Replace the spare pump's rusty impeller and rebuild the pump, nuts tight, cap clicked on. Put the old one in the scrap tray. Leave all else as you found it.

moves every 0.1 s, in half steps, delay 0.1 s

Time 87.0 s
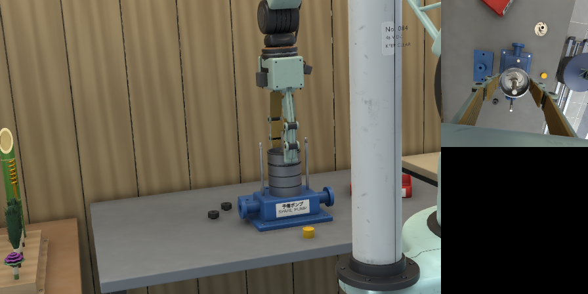C512 R538585632500600500524499403085e558418551

R498414501
R500406500
R500412500
R492432497
R480450494
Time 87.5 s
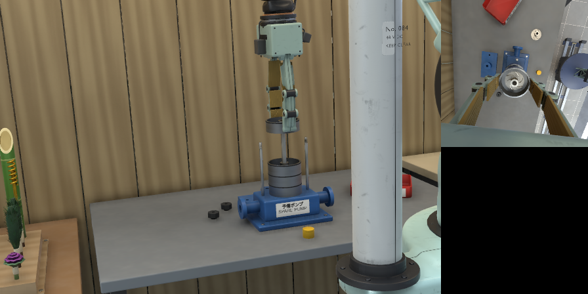C512 R537562632500600500524500403085e560407540

R451468485
R425476475
R403488467
R393504463
R398526465
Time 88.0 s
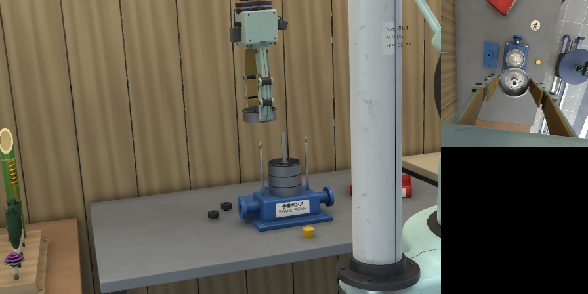C512 R520557626501600500524500403085e552404536

R411548470
R427578476
R439600477
R453616484
R466622489
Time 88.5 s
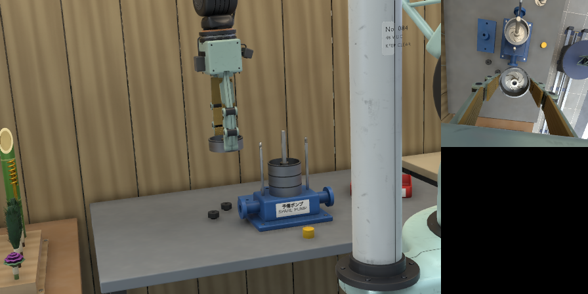C512 R498579619501600499524499403085e535415540

R478626495
R485628496
R491624495
R497620497
R500604500
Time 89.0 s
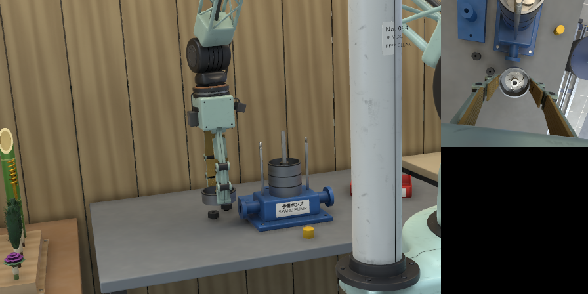C512 R494608618501600499524499403085e527431550

R503582501
R503552501
R502530499
R502512499
hold
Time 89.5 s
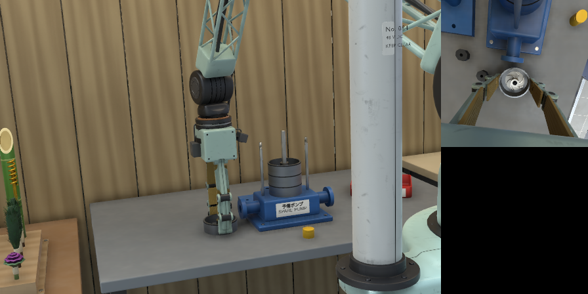C512 R494625618500600500524500403085e524443557

hold
hold
R500502500502500499517
hold
hold
hold
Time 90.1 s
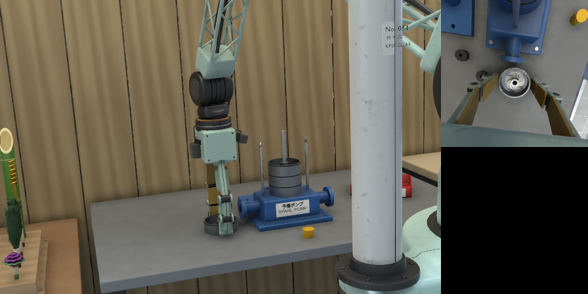C512 R494625618500600500524500403102e524443557

R501486502
R501462502
R500430500
R500400500
R504384500498500501503
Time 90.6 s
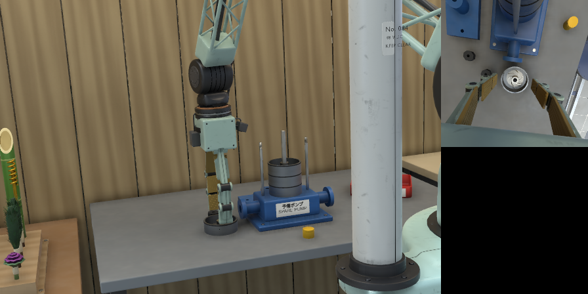C512 R494615618500600501524501403102e525438554

R508376503498500501503
R516378506497500499503
R521378508
R532382512
R542386516
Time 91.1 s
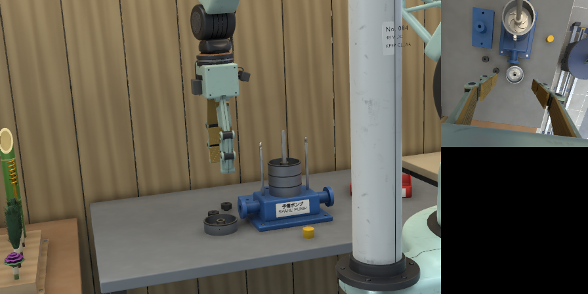C512 R499580619500600501524501403105e536415540

R561400523
R581416527
R599444534
R611472539
R611498539
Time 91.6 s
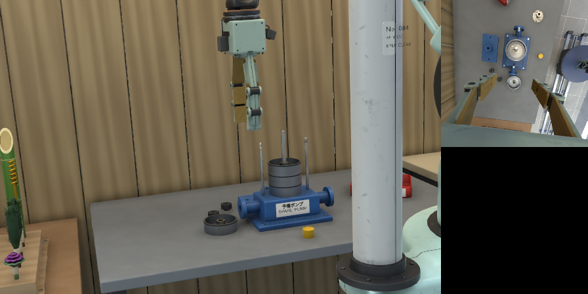C512 R517561625499600501524501403105e548406536

R604516534
R578530526
R545546517
R519568507
R504594500
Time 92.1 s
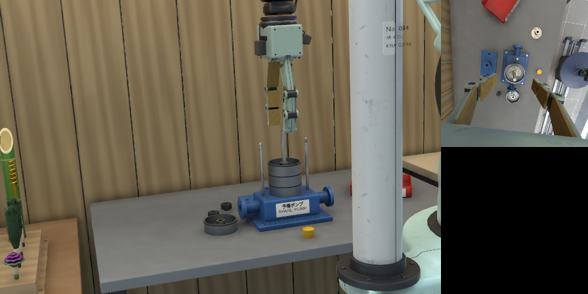C512 R538570632499600499524499403105e560411544

R500604500
R498600501
R499574498
R499548498
R499522498503500501470
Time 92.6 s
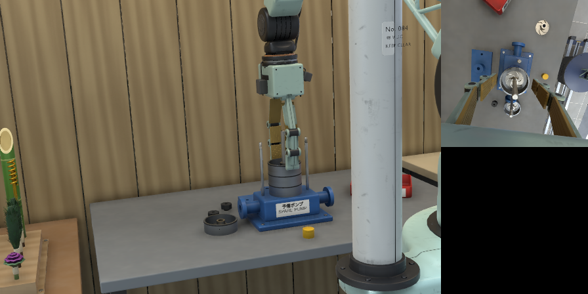C512 R538592632500600499524499403105e557421553

hold
hold
R500500500
hold
hold
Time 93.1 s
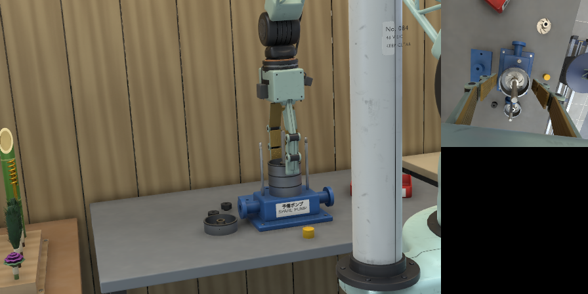C512 R537593632500600500524500403105e557422554

hold
hold
hold
hold
hold
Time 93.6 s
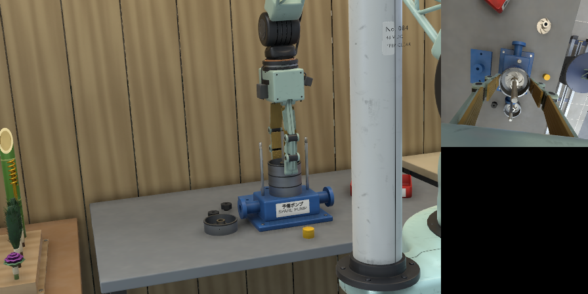C512 R538593632500600500524500403085e557422554

hold
R500486500
R500470500
R500440500
R501416502
R500396500
R500392500
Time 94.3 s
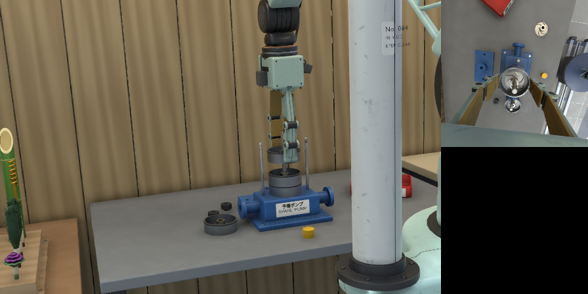C512 R538582632500600500524500403085e558416549

R500406500
R502428504
R508448518
R520462533
R536474558
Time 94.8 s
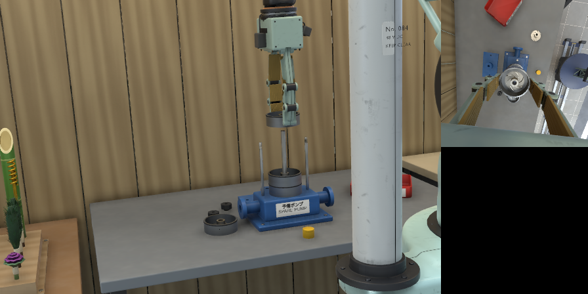C512 R539559634500600500524500403085e561407541

R548484581
R557498595
R555514596
R551538587
R546560576
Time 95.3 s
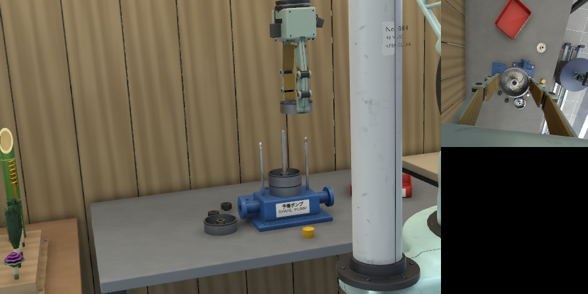C512 R550558653499600498524498403085e567418552

R538586564
R531604552
R524616537
R517620527
R511622519
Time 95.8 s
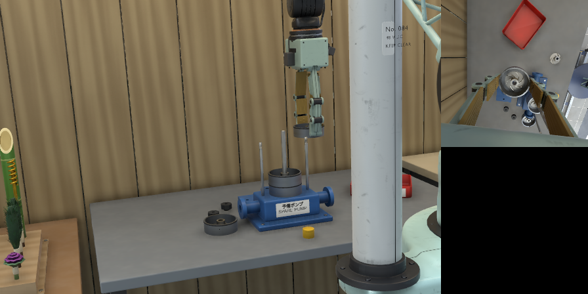C512 R560580669499600498524498403085e572438568

R506624513
R503622505
R502616504
R501600502
R500576500
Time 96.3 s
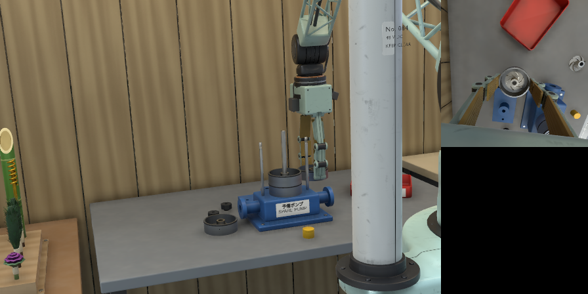C512 R562612672500600499524499403085e572458578

R499548498
R498528496
R497510499
hold
hold
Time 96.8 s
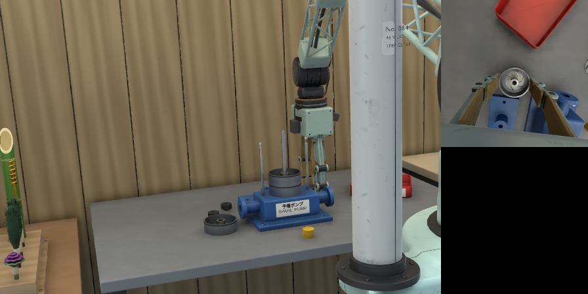C512 R562625672500600500524500403085e571465581

R500502500500500500517
hold
hold
hold
R500496500
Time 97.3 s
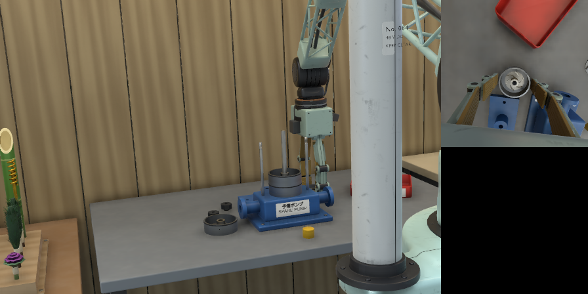C512 R562625672500600500524500403102e571466582

R500474500
R499442498
R499406498
R498384496500500500503
R497372493497500499503
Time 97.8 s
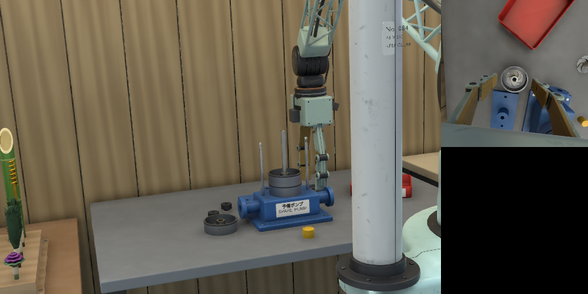C512 R562614672500600501524501403102e572458578

R492370488497500499503
R487374482
R482374471
R474380457
R464392442
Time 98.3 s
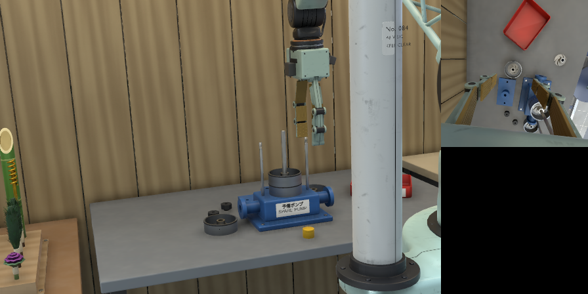C512 R560581668500600501524501403105e571436566

R453416422
R444440407
R435472393
R436496391
R446518406
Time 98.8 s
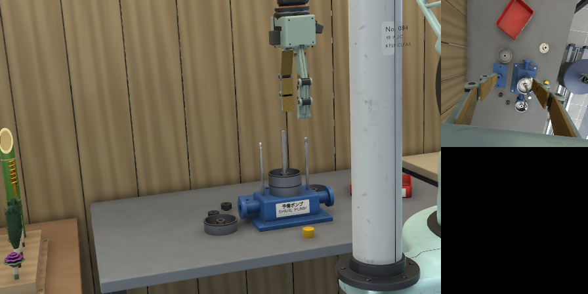C512 R547561648500600502524502403105e565413548

R458534429
R475556461
R491578484
R499604498
R502618499
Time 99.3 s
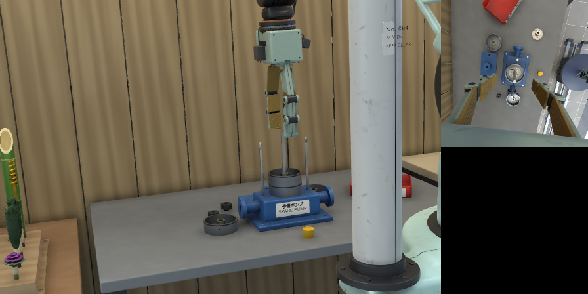C512 R537574632501600501524500403105e558414547

R500616500
R500600500
R500568500
R500538500503500501470
R500514500
